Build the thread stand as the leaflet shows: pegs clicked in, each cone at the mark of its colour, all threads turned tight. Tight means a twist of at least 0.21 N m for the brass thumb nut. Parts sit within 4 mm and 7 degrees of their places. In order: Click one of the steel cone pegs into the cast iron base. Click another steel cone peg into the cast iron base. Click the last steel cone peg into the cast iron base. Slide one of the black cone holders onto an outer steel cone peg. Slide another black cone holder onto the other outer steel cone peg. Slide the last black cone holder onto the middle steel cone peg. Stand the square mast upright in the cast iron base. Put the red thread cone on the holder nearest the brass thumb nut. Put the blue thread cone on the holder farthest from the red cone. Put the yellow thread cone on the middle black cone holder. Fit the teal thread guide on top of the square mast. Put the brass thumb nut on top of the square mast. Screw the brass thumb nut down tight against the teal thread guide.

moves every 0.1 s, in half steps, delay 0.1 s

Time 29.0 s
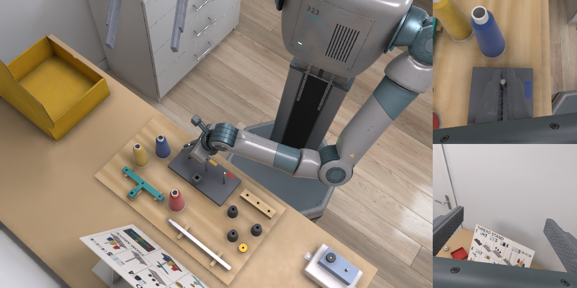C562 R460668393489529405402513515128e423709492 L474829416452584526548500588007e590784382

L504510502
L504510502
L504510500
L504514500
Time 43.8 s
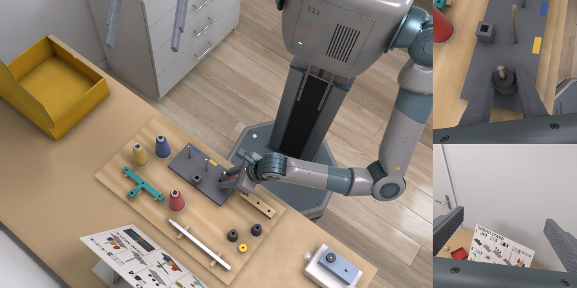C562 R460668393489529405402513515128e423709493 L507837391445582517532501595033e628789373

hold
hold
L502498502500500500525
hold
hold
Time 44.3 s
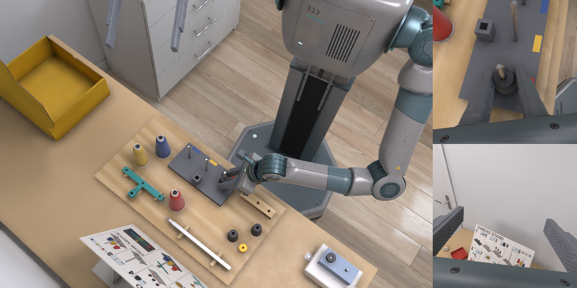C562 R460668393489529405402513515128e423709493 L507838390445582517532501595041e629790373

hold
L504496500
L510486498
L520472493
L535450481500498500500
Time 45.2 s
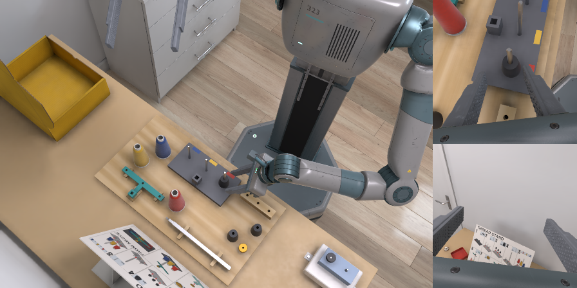C562 R460667393489529405402513515128e423709493 L515827383445582516529501596058e635787368

L533492375500486502500
L529500371502484502500
L525502371502484502500
L522510377502486502500
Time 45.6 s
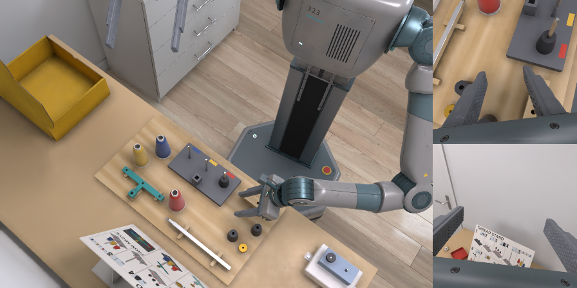C562 R460668392489529405402513515128e423709493 L521825362443581512521500598058e643781361

L516516389500488502500
L503522420
L494526454
L491520482
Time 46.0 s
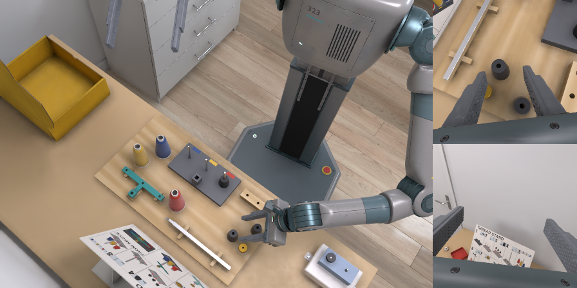C562 R460668392489529405402513515128e423709493 L523829344442581510515499599058e646777357

hold
hold
hold
hold
L494510502
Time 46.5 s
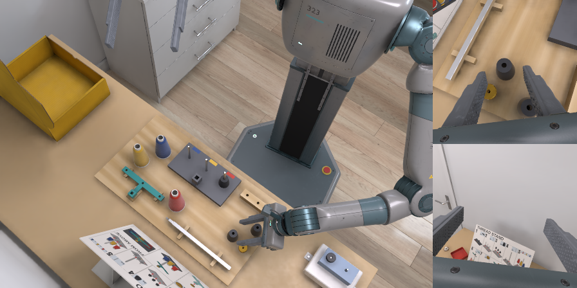C562 R460668393489529405402513515128e423709493 L522831343442581509515500599058e644777357

L484524505
L472542507498500500500
L466550507
L468548507
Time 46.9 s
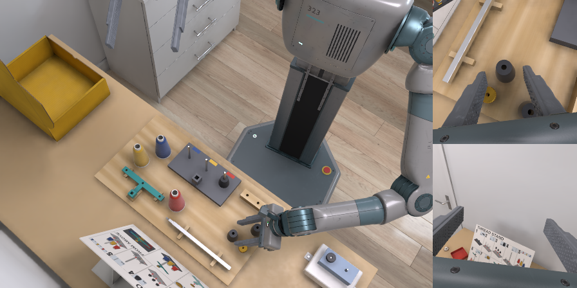C562 R460668392489529405402513515128e423709493 L519834343442581509515500599058e641778358

L476536505
L488520504
hold
hold
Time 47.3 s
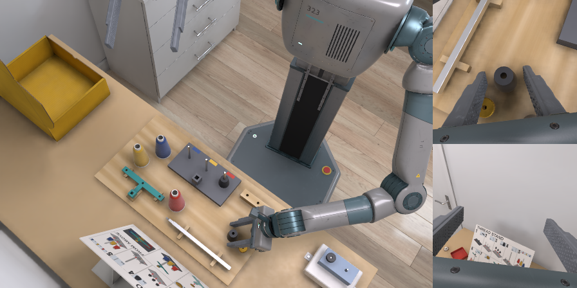C562 R460668393489529405402513515128e423709493 L514841344442581509515500599058e636781360

hold
hold
L500498502500500500460
L500498500500500500460
L502498500500500500460
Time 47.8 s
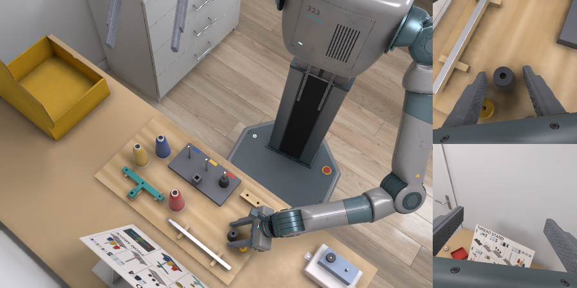C562 R460668392489529405402513515128e423709493 L514842344442581508515500599046e636781360

L502498500500500500490
L504494502500500500490
L502480504500500500490
L498462510
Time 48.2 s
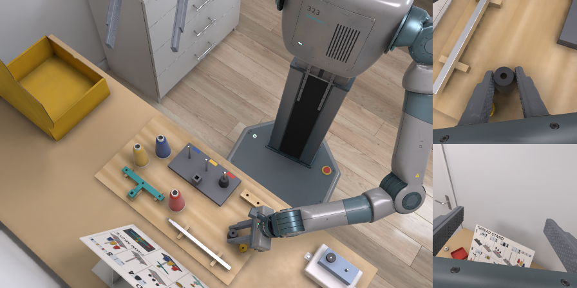C562 R460668392489529405402513515128e423709493 L514841344442581508515500599033e636781360

L485440533500504500500
L470426559500510500500
L457418586500514500500
L450418600500516500500
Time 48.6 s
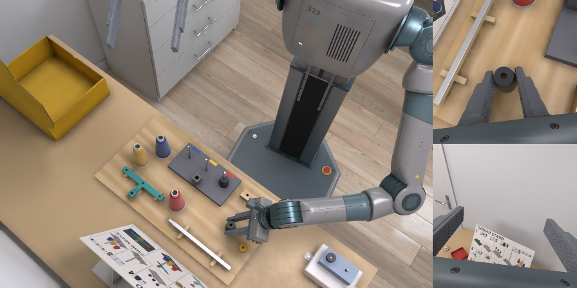C562 R460667392489529405402513515128e423709493 L511832350442581510518501598033e635780359

L448422610500516500500e436500508
L444426612500518500500e426500511
L444434614502518500500
L442442616500520500500
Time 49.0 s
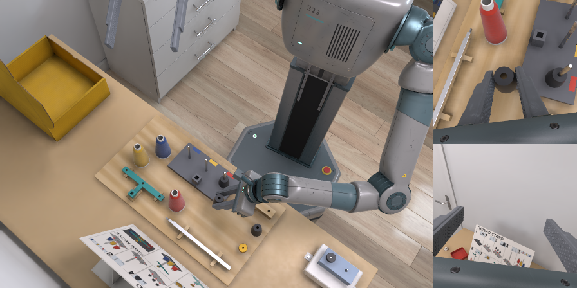C562 R460668393489529405402513515128e423709493 L501819368444581515527501596033e625779359

L442452620502520500500
L440462624500520500500
L439476626502518500500
L439486628500518502500
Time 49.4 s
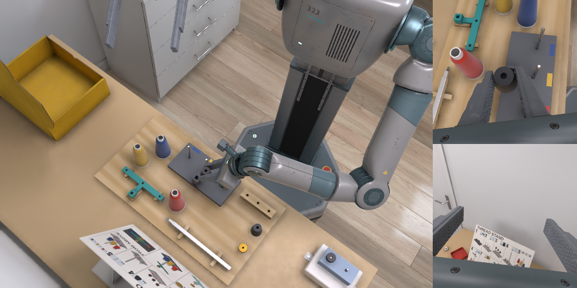C562 R460668392489529405402513515128e423709493 L490811389446581522538500592033e610779362

L438496624500516502500
L444504616500514502500
L457514590
L474520557500506500500
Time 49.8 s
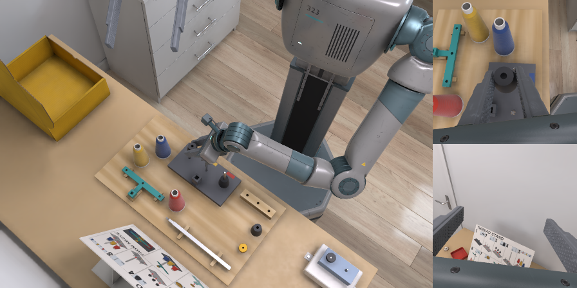C562 R460668393489529405402513515128e423709493 L479811410448581527547500589033e595779371

L489516528
hold
hold
hold
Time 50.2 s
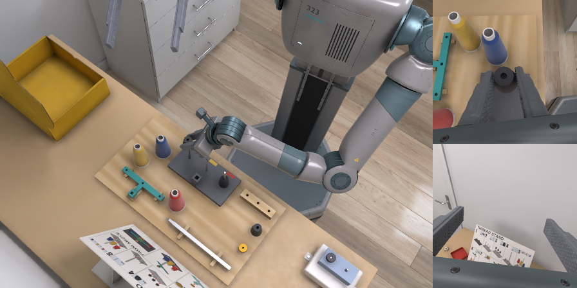C562 R460668392489529405402513515128e423709492 L476813415449581528548500588033e591780375

hold
L504506500
L506514498
L506524498e508512512
L504534498e511514514
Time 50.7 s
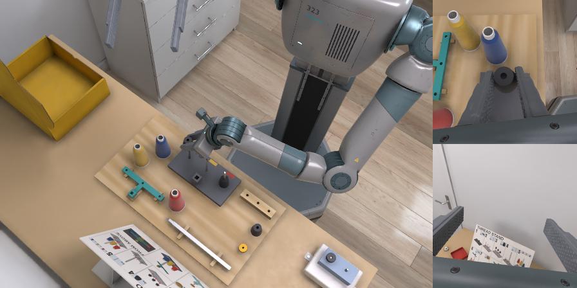C562 R460668393489529405402513515128e423709493 L476815415449581528548500588033e591780375

L504554500
L502576502
L504588502500498502500
L502586500
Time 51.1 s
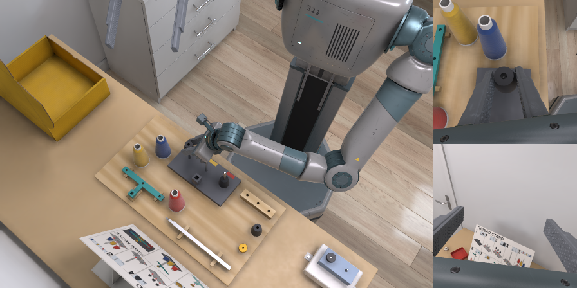C562 R460668393489529405402513515128e423709492 L477823415449581528548500588033e593783378

L504568500
L504546500498500500500
L504524502
hold
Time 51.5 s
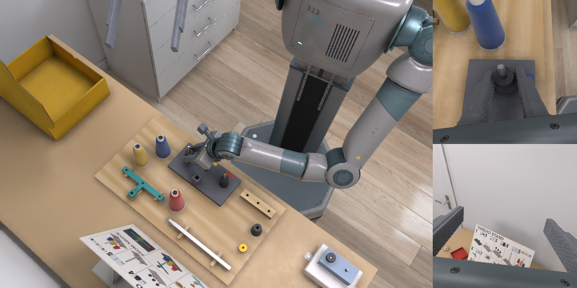C562 R460668393489529405402513515128e423709492 L477836415448581528548500588033e596786381

hold
hold
L502498500500500500525
hold
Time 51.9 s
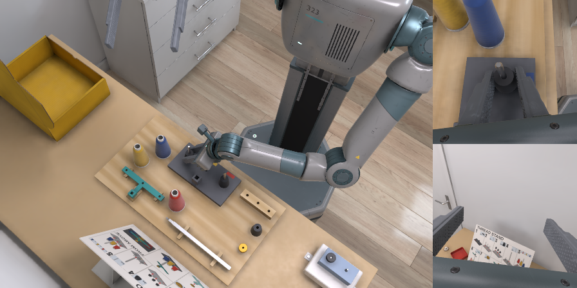C562 R460668393489529405402513515128e423709492 L477838415448581527548501588033e596786381

hold
hold
L504494500
L512484496
L522468489
